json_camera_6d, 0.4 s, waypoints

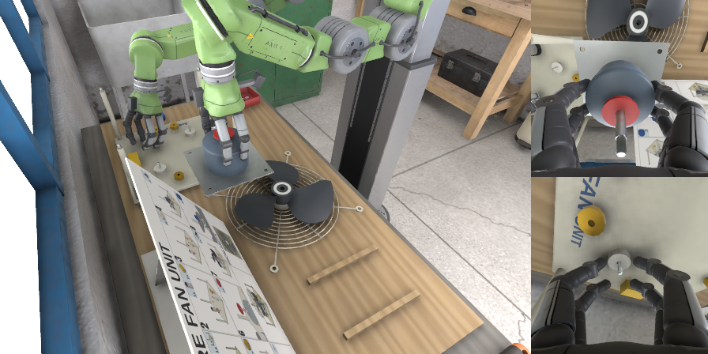R -349 -102 947, -19 87 45, 84 38 -38, 36, tips 18 -25 147, 18 27 147, -18 23 146, -18 -22 146. L -83 -68 679, -1 72 69, 46 62 -64, 78, tips 18 48 147, 18 -46 147, -18 -46 147, -18 49 147. Base. Camera 630, 1 -72 -69
{"right": {"position": [-0.349, -0.102, 0.947], "rotation": [0.500, -0.305, 0.810, 0.845, 0.378, -0.379], "gripper": 0.036, "thumb": [0.018, -0.025, 0.147], "index": [0.018, 0.027, 0.147], "middle": [-0.018, 0.023, 0.146], "ring": [-0.018, -0.022, 0.146]}, "left": {"position": [-0.083, -0.068, 0.679], "rotation": [0.887, -0.317, 0.335, 0.461, 0.618, -0.637], "gripper": 0.078, "thumb": [0.018, 0.048, 0.147], "index": [0.018, -0.046, 0.147], "middle": [-0.018, -0.046, 0.147], "ring": [-0.018, 0.049, 0.147]}, "base": [0.000, 0.000, 0.000]}

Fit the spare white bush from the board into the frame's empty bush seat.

{"right": {"position": [-0.350, -0.149, 0.939], "rotation": [0.580, -0.321, 0.749, 0.799, 0.404, -0.446], "gripper": 0.036, "thumb": [0.018, -0.026, 0.147], "index": [0.018, 0.026, 0.147], "middle": [-0.018, 0.025, 0.147], "ring": [-0.018, -0.025, 0.147]}, "left": {"position": [-0.172, -0.115, 0.781], "rotation": [0.887, -0.315, 0.337, 0.461, 0.618, -0.637], "gripper": 0.063, "thumb": [0.017, 0.019, 0.143], "index": [0.022, 0.001, 0.133], "middle": [-0.014, 0.001, 0.134], "ring": [-0.014, -0.001, 0.134]}, "base": [0.000, 0.000, 0.000]}
